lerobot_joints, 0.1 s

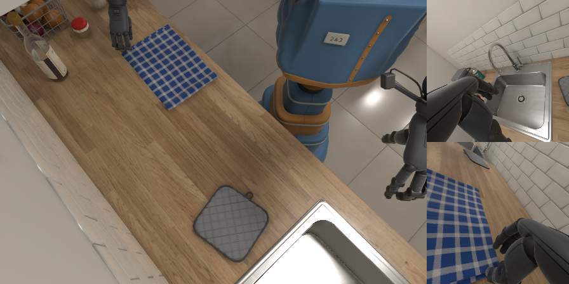R joints -50 37 85 69 93 -85 -75, 14 -747 55, 2 0 -100, 100 0 2, 35, tips 17 21 123, 26 72 125, 6 74 124, -15 73 121. L joints 93 -3 -52 73 41 -109 54, 566 -28 386, 0 0 -100, -100 0 0, 96, tips 17 13 122, 29 -106 123, 6 -107 125, -18 -107 121. Torso joints 448. Camera 784 -379 990, -38 -2 -92, -6 100 0
{"right_j1.pos": -50.1, "right_j2.pos": 37.2, "right_j3.pos": 85.0, "right_j4.pos": 68.5, "right_j5.pos": 92.8, "right_j6.pos": -85.3, "right_j7.pos": -74.5, "right_grip.pos": 36, "right_thumb_x.pos": 17.1, "right_thumb_y.pos": 21.3, "right_thumb_z.pos": 123.3, "right_index_x.pos": 25.8, "right_index_y.pos": 71.7, "right_index_z.pos": 124.7, "right_middle_x.pos": 5.6, "right_middle_y.pos": 73.5, "right_middle_z.pos": 124.3, "right_ring_x.pos": -14.9, "right_ring_y.pos": 73.1, "right_ring_z.pos": 121.2, "left_j1.pos": 93.4, "left_j2.pos": -2.7, "left_j3.pos": -51.5, "left_j4.pos": 73.1, "left_j5.pos": 40.5, "left_j6.pos": -109.2, "left_j7.pos": 53.8, "left_grip.pos": 100, "left_thumb_x.pos": 16.9, "left_thumb_y.pos": 12.6, "left_thumb_z.pos": 122.0, "left_index_x.pos": 29.1, "left_index_y.pos": -106.0, "left_index_z.pos": 123.5, "left_middle_x.pos": 5.6, "left_middle_y.pos": -106.9, "left_middle_z.pos": 124.6, "left_ring_x.pos": -18.0, "left_ring_y.pos": -107.0, "left_ring_z.pos": 121.0, "t1.pos": 448.3}

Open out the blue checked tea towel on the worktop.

{"right_j1.pos": -50.1, "right_j2.pos": 37.2, "right_j3.pos": 85.0, "right_j4.pos": 68.7, "right_j5.pos": 92.6, "right_j6.pos": -85.2, "right_j7.pos": -74.5, "right_grip.pos": 24, "right_thumb_x.pos": 18.1, "right_thumb_y.pos": 33.3, "right_thumb_z.pos": 121.3, "right_index_x.pos": 25.8, "right_index_y.pos": 65.7, "right_index_z.pos": 123.7, "right_middle_x.pos": 5.6, "right_middle_y.pos": 70.9, "right_middle_z.pos": 124.8, "right_ring_x.pos": -15.2, "right_ring_y.pos": 70.9, "right_ring_z.pos": 121.2, "left_j1.pos": 93.4, "left_j2.pos": -2.6, "left_j3.pos": -51.5, "left_j4.pos": 73.1, "left_j5.pos": 40.5, "left_j6.pos": -109.2, "left_j7.pos": 53.8, "left_grip.pos": 100, "left_thumb_x.pos": 16.9, "left_thumb_y.pos": 12.6, "left_thumb_z.pos": 122.0, "left_index_x.pos": 29.1, "left_index_y.pos": -106.0, "left_index_z.pos": 123.5, "left_middle_x.pos": 5.6, "left_middle_y.pos": -106.9, "left_middle_z.pos": 124.6, "left_ring_x.pos": -18.0, "left_ring_y.pos": -107.0, "left_ring_z.pos": 121.0, "t1.pos": 448.3}
